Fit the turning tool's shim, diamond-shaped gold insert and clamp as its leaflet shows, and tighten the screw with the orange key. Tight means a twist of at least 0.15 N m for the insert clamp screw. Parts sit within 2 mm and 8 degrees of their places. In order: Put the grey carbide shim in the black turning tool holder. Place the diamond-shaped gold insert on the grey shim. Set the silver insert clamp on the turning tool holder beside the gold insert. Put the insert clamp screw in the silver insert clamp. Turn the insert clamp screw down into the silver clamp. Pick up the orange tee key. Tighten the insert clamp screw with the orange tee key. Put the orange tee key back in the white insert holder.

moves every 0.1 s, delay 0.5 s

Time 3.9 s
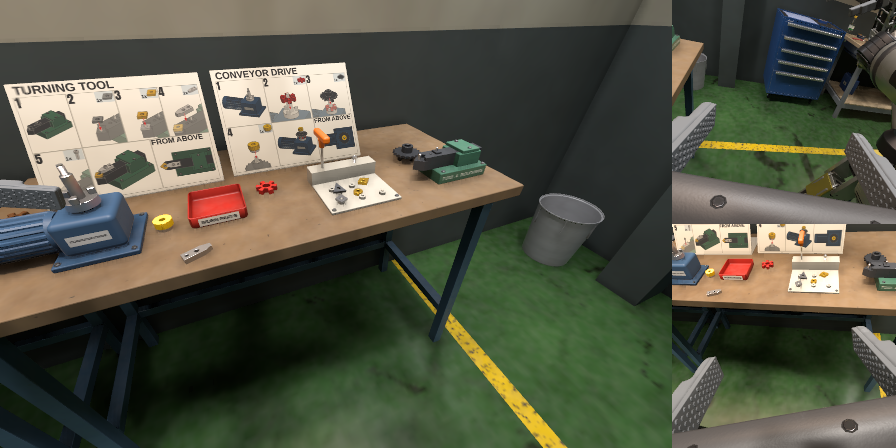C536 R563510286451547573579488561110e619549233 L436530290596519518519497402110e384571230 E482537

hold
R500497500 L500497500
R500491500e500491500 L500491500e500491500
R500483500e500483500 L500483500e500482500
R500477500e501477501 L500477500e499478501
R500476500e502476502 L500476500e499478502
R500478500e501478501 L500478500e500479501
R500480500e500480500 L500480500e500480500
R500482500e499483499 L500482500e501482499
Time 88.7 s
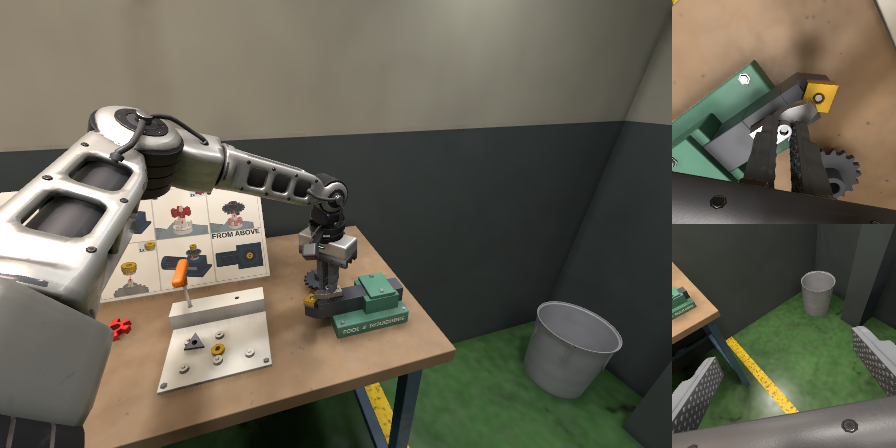C526 R582515205532547582595488470110e570554129 L492596372500600500415500552012e439514331 E536526

hold
hold
L500498500
L499495500500498500500
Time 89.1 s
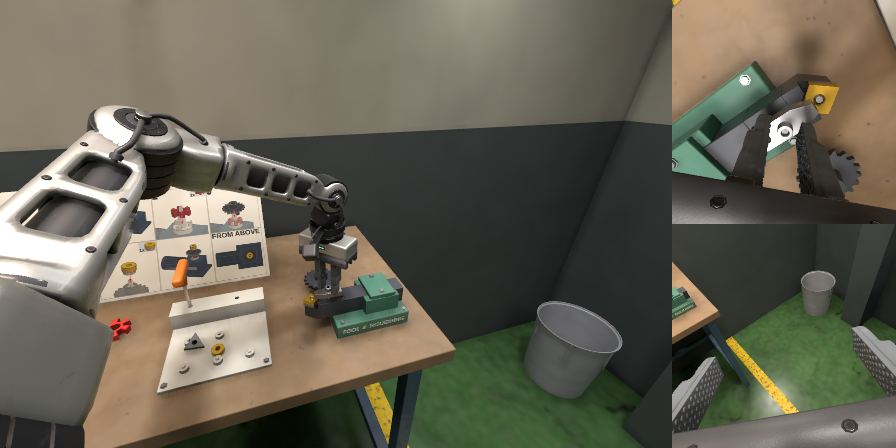C526 R582515205532547582595488470110e570554129 L492596372500600500414500552023e439514331 E536526

L497488500500490500500
L494482500500481500500
L487477500500470500500
L480476500499460500517
L474478500500454500500
L470482500500451500500
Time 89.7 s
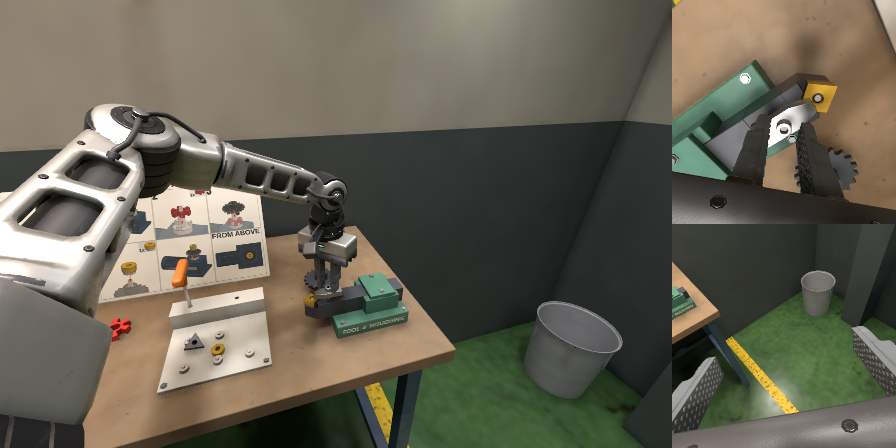C526 R582515205532547582595488470110e570554129 L491594372500600501411500546023e438513330 E536526

L467485501500450500500e474499489
L465488500499450500500e474501488
L464491500499450500500e475500487
L464492500500450500500e476501487
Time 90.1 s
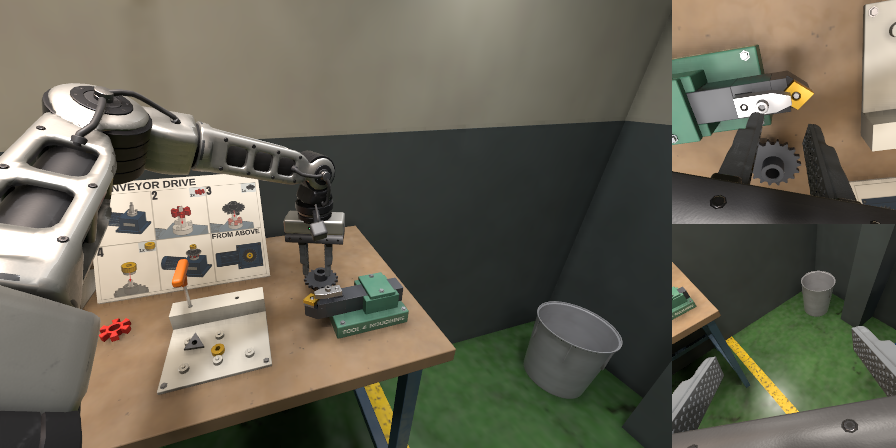C526 R582515205532547582595488470110e570554129 L483584372500600501400500490040e430508327 E536526

L464494500500451501500e477503487
L464495501500451501500e478506488
L463496501500450500500
L463497500500450500500
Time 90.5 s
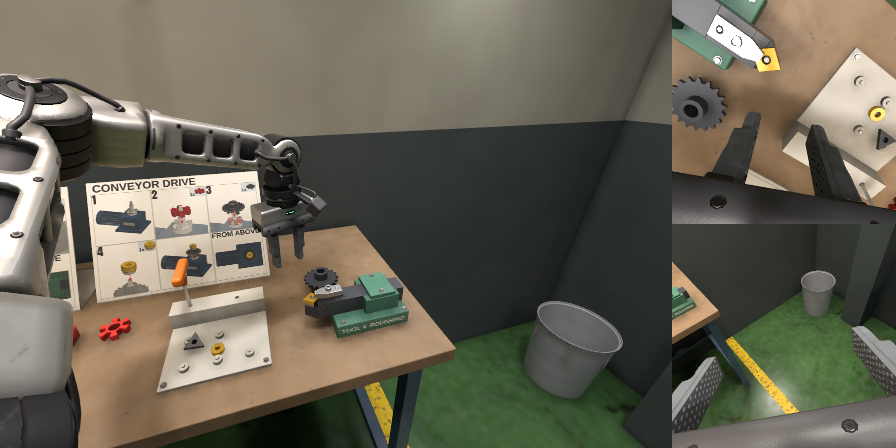C526 R582515205532547582595488470110e571554129 L468577372500600500436500424040e419507321 E536526

L463498500500450501500
L463498501500450501500
L463500501500451500500
L463502500499451500500
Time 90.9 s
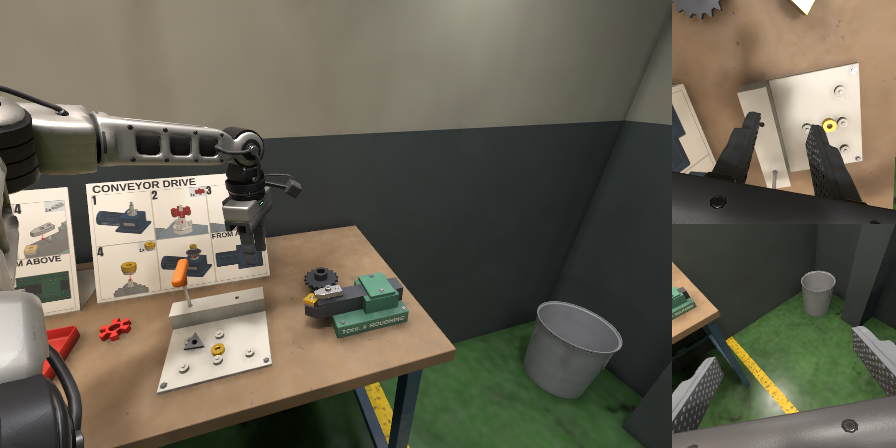C526 R582515205532547582595488470110e570554129 L453575372500600500497500400040e411509317 E536526

L464504500499450500500
L465505500500451501500
L468508500500455501500
L473509500500461501500
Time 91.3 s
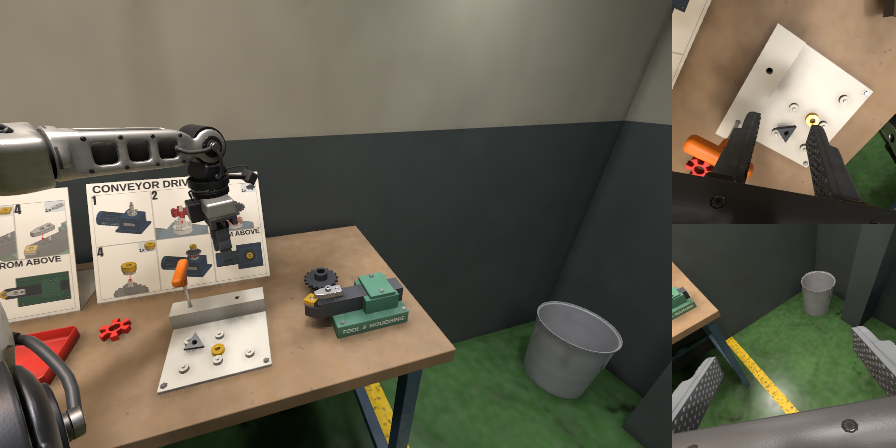C526 R582515205532547582595488470110e570554129 L435575372500600500574500432040e399516309 E536526

L482509500500472500500
L490507500500483500500
L496503500500492501500
hold
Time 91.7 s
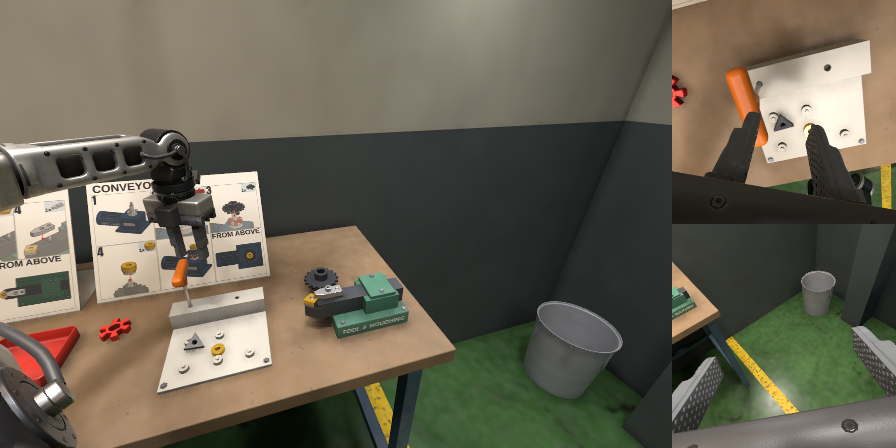C526 R582515205532547582595488470110e570554129 L420577372500600500600500500040e395518305 E536526

L500500500500500500500
L500500500
hold
L501503500
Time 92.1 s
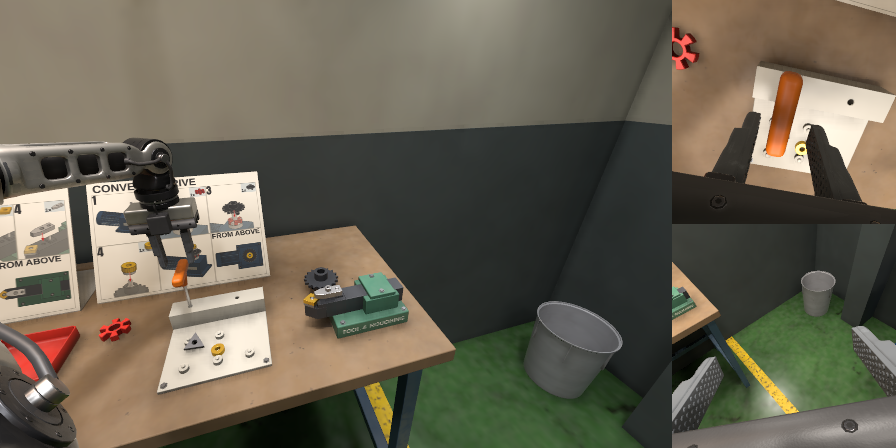C526 R582515205532547582595488470110e570554129 L414580372500600500595500530040e395517304 E536526

L500507500
L500515500
L500522500
L500528500
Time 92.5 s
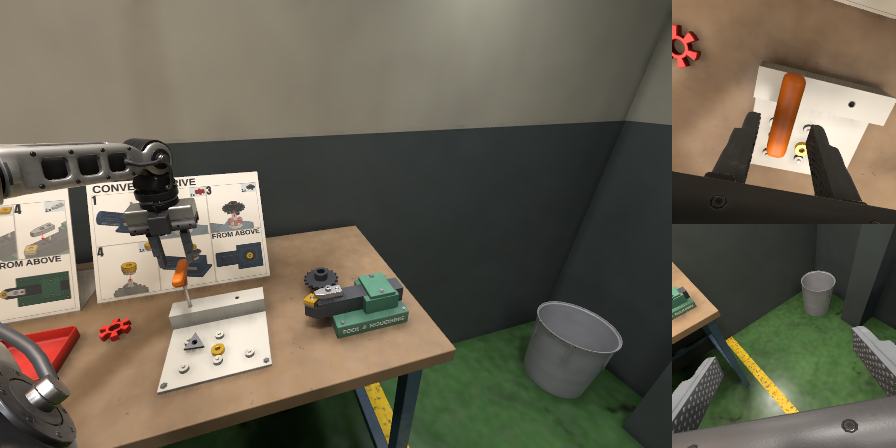C526 R582515205532547582595488470110e570554129 L414580372500600500595500530040e395517304 E536526

L500529500
L500525500
L500518500
L500511500
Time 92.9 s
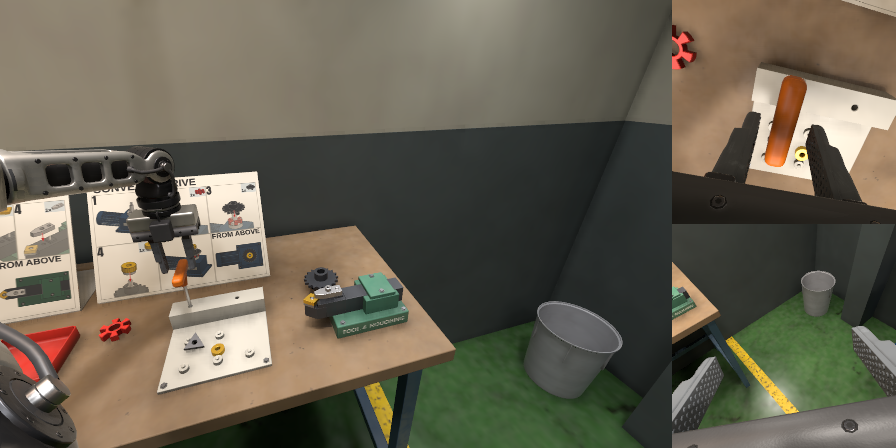C526 R582515205532547582595488470110e570554129 L414586372500600500595500530040e395519304 E536526

L500505500
hold
hold
hold
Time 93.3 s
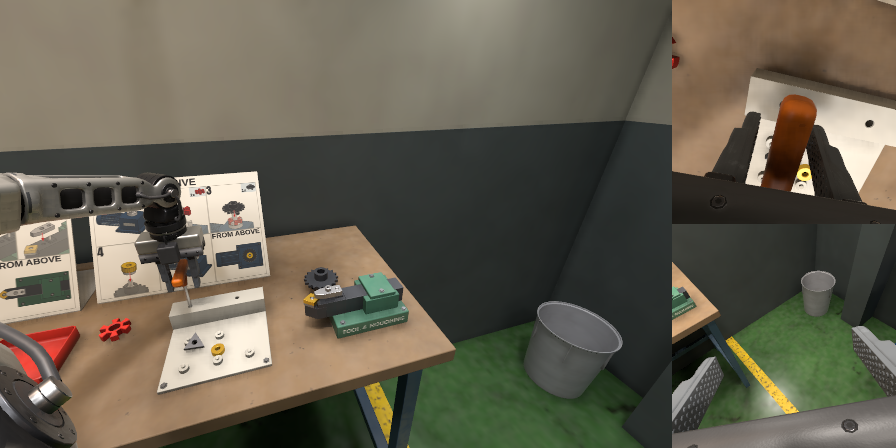C526 R582515205532547582595488470110e570554129 L414597372500600500595500530040e395522305 E536526

L500500500500500500472
hold
hold
hold
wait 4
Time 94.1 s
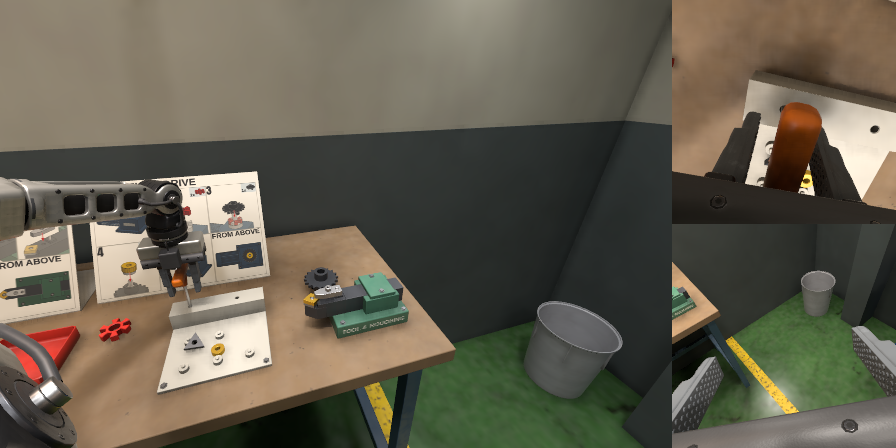C526 R582515205532547582595488470110e570554129 L414599372500600500595500530040e395524306 E536526

L500496500500500500490
L500491500
L500482500
L501475500
L503468500500498500500
L507465500500496500500
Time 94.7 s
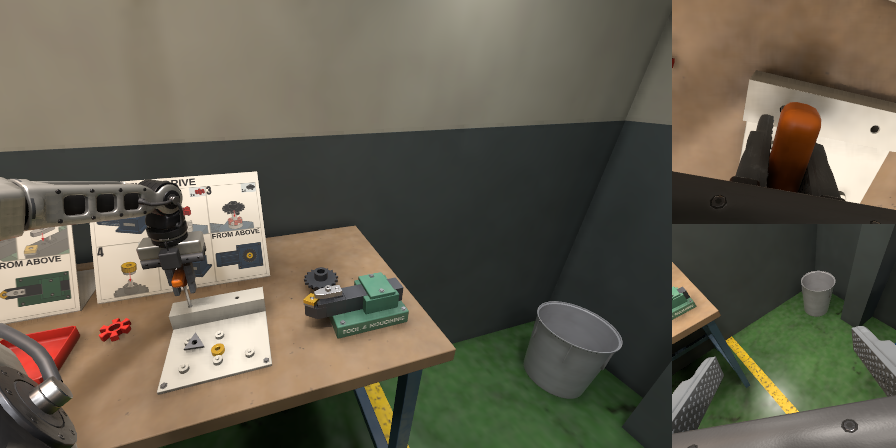C526 R582515205532547582595488470110e570554129 L414599372500600500595500530020e395523306 E536526

L517465500500493500500
L527468499500489500500
L536474499499486500500
L542479500500485500500
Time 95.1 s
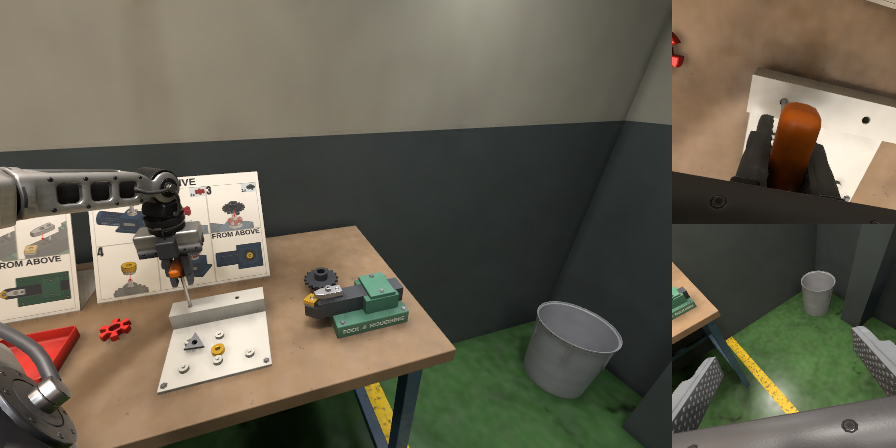C526 R582515205532547582595488470110e570554129 L414591372500600500595500530019e395520305 E536526

L548484500500485499500
L552486501500485499500
L554490500500485499500
L555493500501484499500
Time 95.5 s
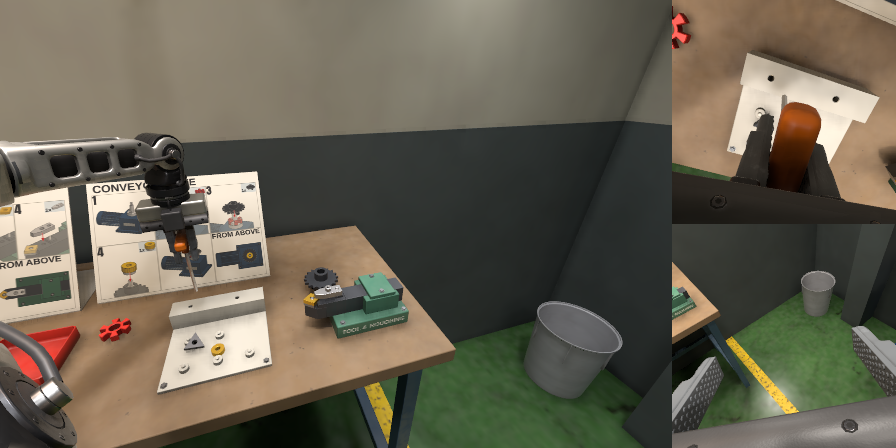C526 R582515205532547582595488470110e570554129 L424575372500600500590500543019e397518306 E536526

L554495500501484499500
L554497500500484499500
L554500501500484499500
L553503501501484499500
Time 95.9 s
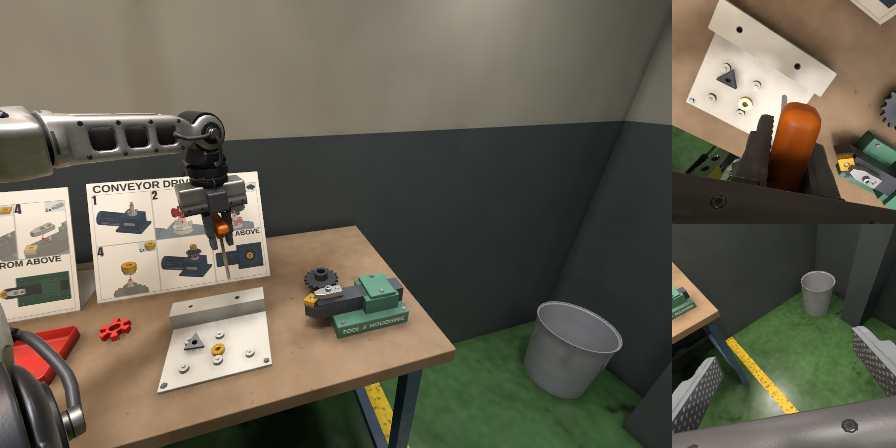C526 R582515205532547582595488470110e570554129 L445568372499600499578501563019e408506313 E536526

L548507501501485499500
L541511500501487499500e531503511
L528512501501491499500e518510510
L515510501500494499500e510508507
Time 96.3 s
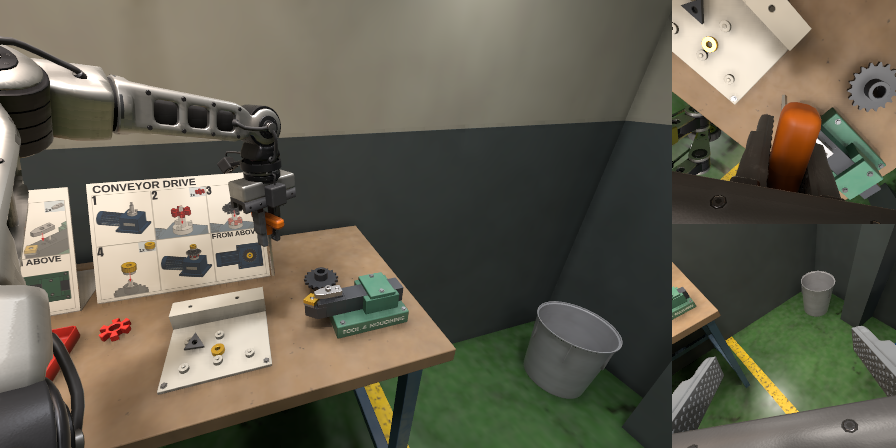C526 R582515205532547582595488470110e570554129 L469567372499600499560501580019e426497319 E536526

L507506501e505504503
Le502501501
L500500500
hold
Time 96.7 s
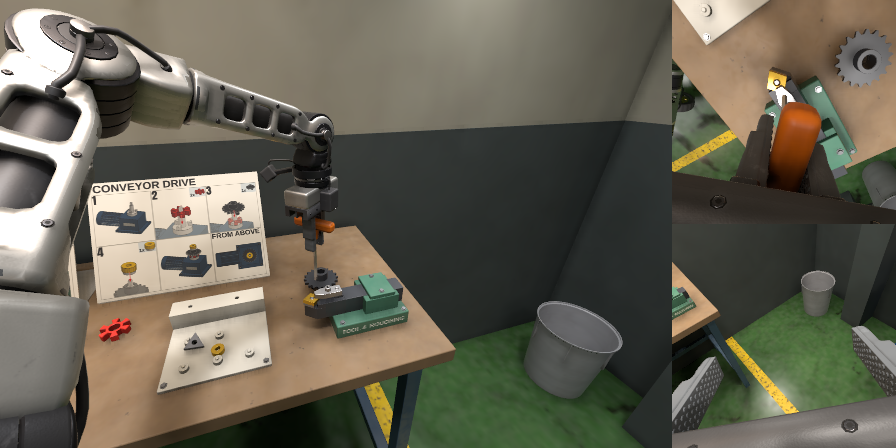C526 R582515205532547582595488470110e570554129 L487570372500600500544501590019e438496323 E536526

hold
hold
hold
L500501501
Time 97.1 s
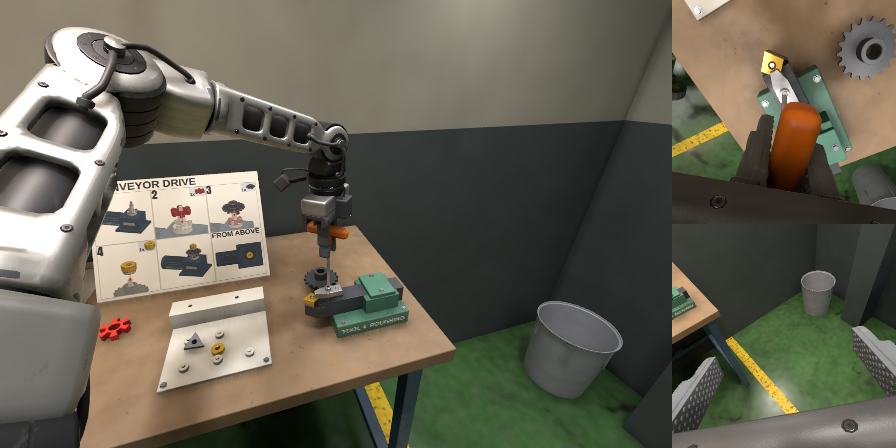C526 R582515205532547582595488470110e571554129 L492573372501600499539500592019e441498325 E536526

L499502501
L499502500500499500500
L500502500
L500503500
L500503500
L500503500
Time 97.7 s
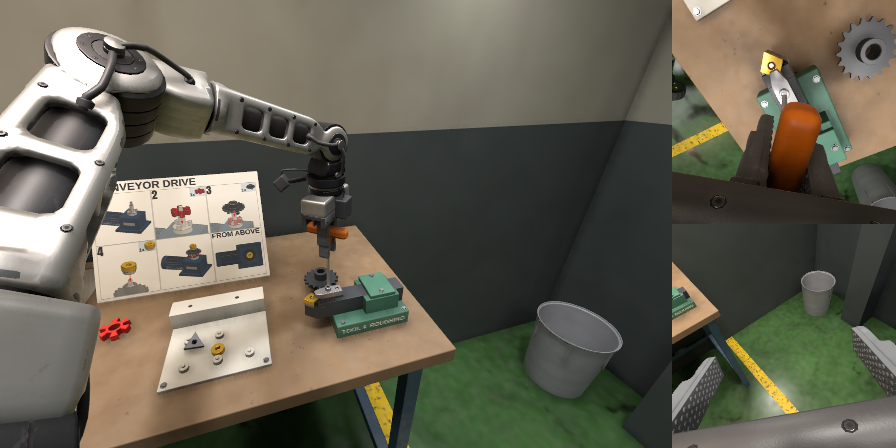C526 R582515205532547582595488470110e570554129 L492574372501600500539500592019e441498325 E536526

L500502500
hold
hold
L500500500501508500500
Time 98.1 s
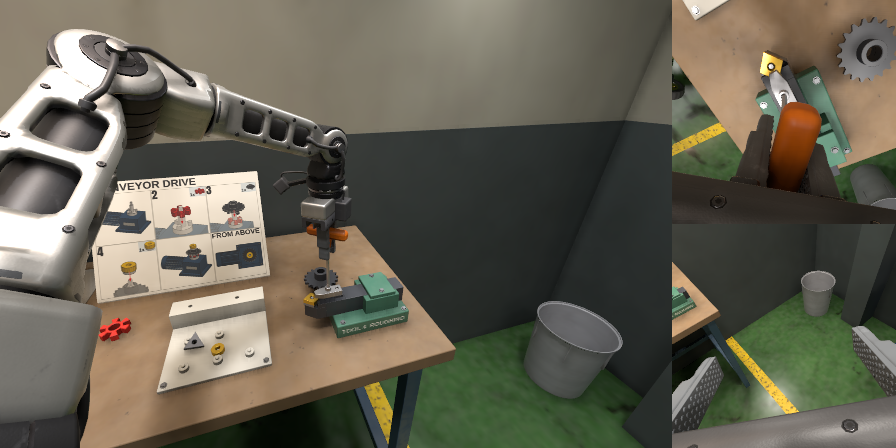C526 R582515205532547582595488470110e570554129 L492575372501600500538500592019e441498325 E536526

L500500500501518500500
L500500500500530500500
L500500501500540500500
L499500500500544500500e494508503
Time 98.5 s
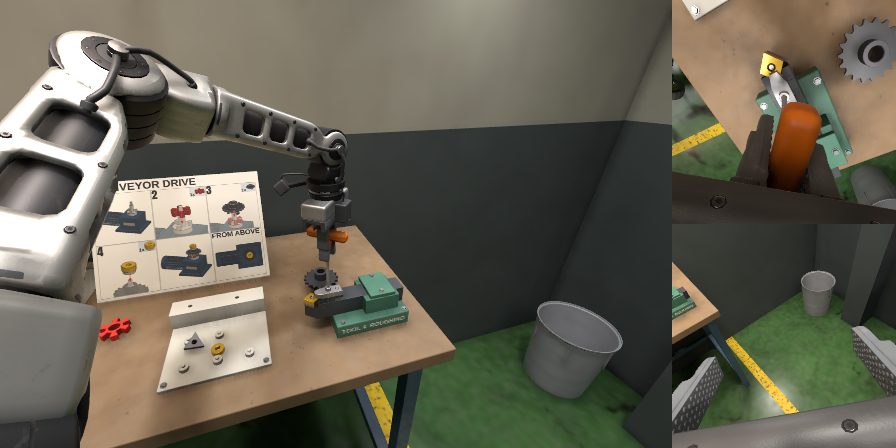C526 R582515205532547582595488470110e570554129 L492576372501600499538500592019e441499325 E536526

L499500500501545500500
L499500500501545500500
L500500501500545500500
L500500501500546501500e497508503
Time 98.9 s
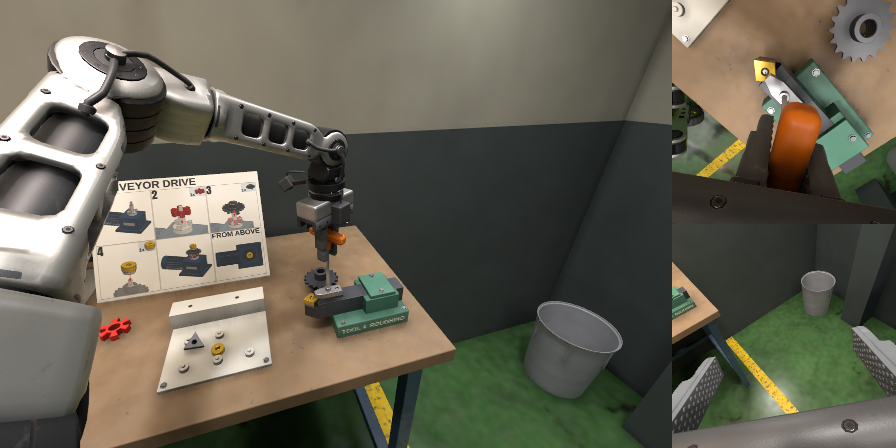C526 R582515205532547582595488470110e570554129 L492576372500600499574500568019e440500326 E536526

L500500500501546501500
L499500500501545500500
L499500500500545500500
L499500501500545501500
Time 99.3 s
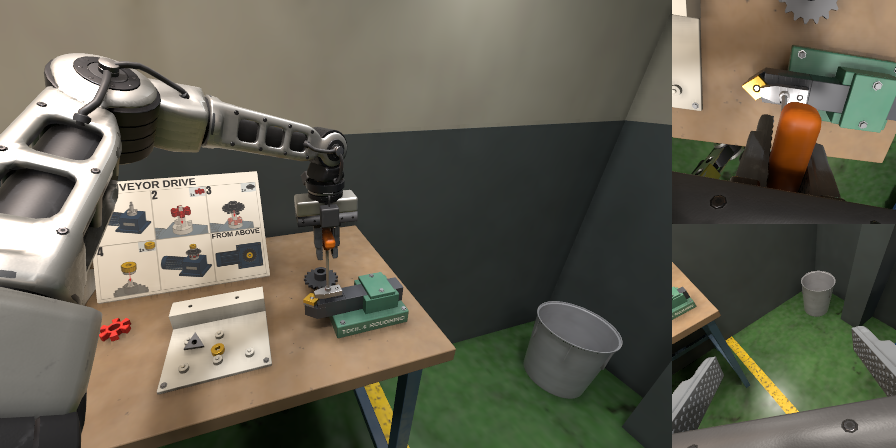C526 R582515205532547582595488470110e570554129 L491576372501600500600499505019e438503327 E536526

L499500500500545501500e498507502
L499500500500545500500
L499500500500546500500
L500500500500546501500e503497500
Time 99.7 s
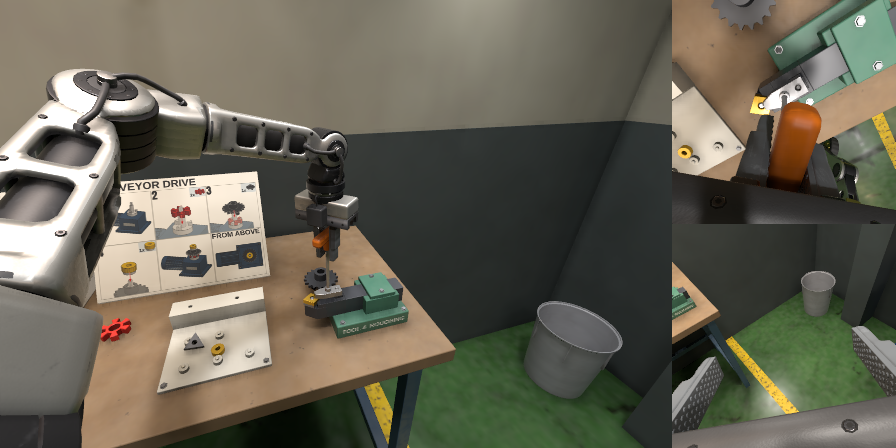C526 R582515205532547582595488470110e570554129 L491576372500600500584500446019e437506328 E536526

L500500500501545501500
L499500500501545501500
L499501501500544501500e502499500
L499501501500535501500
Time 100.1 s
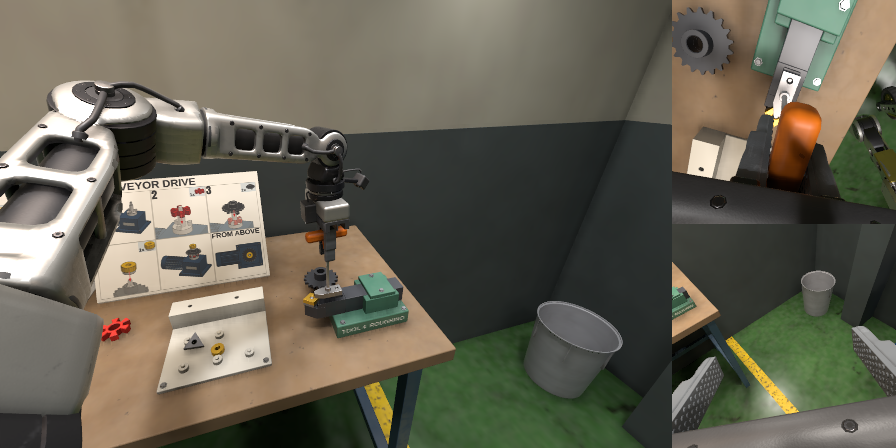C526 R582515205532547582595488470110e570554129 L491576372501600500530500405019e435508328 E536526

L500501500500523501500
L500501500500512501500
L500501500500505500500
hold
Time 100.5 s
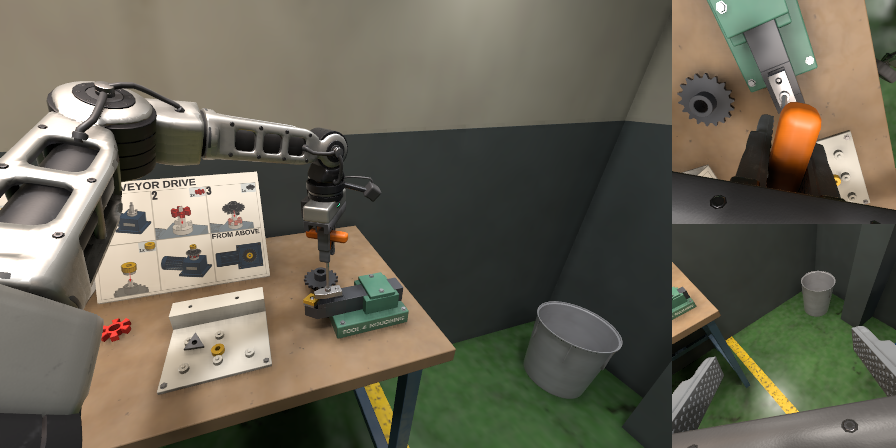C526 R582515205532547582595488470110e570554129 L492576372500600500455500410019e436508328 E536526

hold
L499501501500497500500
L499500501500494500500
L500499500500495500500
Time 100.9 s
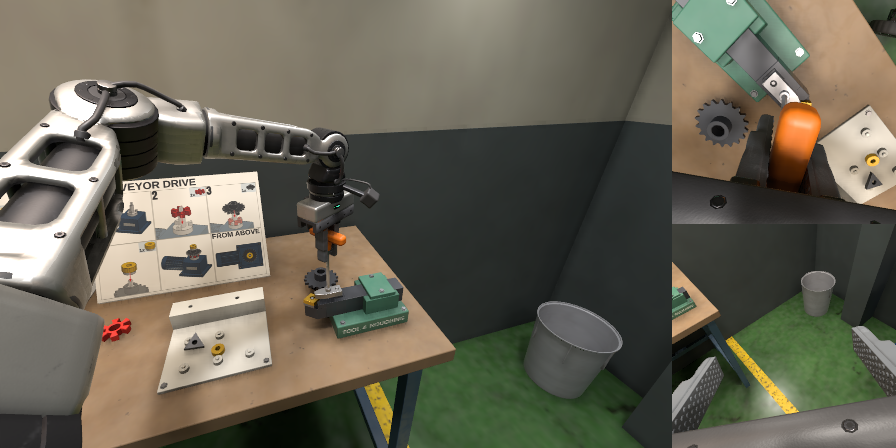C526 R582515205532547582595488470110e570554129 L492576372500600500438500422019e436508328 E536526

L499497500500497501500
L495493500500495501500
L489489500500489500500
L478487500500478500500
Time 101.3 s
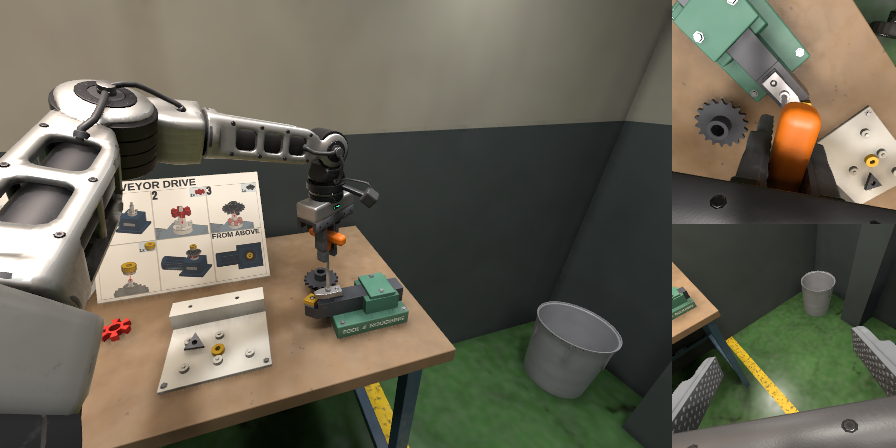C526 R582515205532547582595488470110e570554129 L491576372500600500441500419019e436508328 E536526

L466488500500468500500
L456493500500461500500
L450497500500457500500
L448501500500456500500
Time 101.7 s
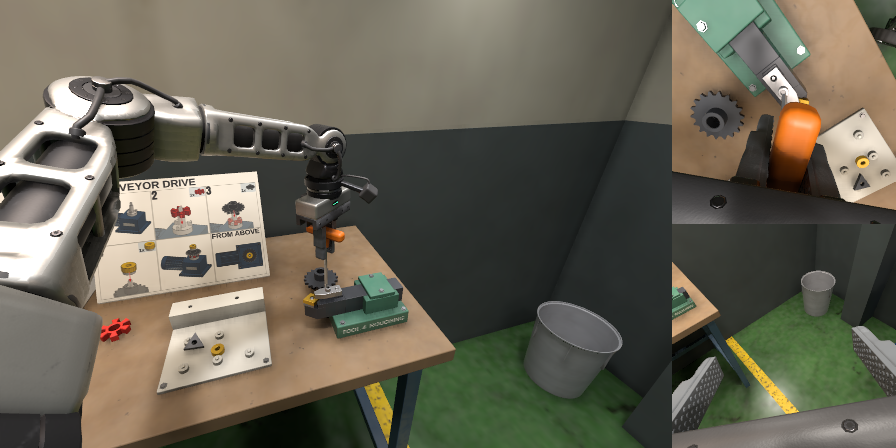C526 R582515205532547582595488470110e570554129 L489573372500600500450500414019e434507327 E536526

L448504500500455501500e465518485
L448506500499455501500
L448508500500455500500
L448510500500455501500
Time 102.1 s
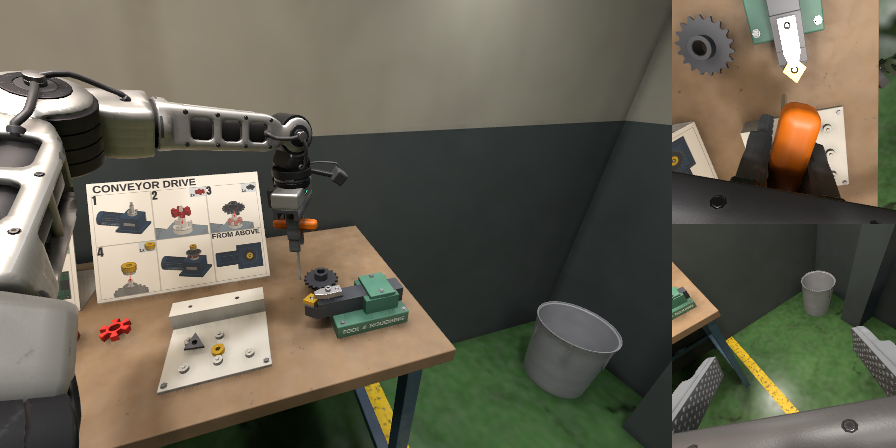C526 R582515205532547582595488470110e570554129 L474570372500600500496500400019e424506323 E536526

L449511500500455501500
L450514501500455501500
L451518500500455501500
L457521500499458501500e492542489
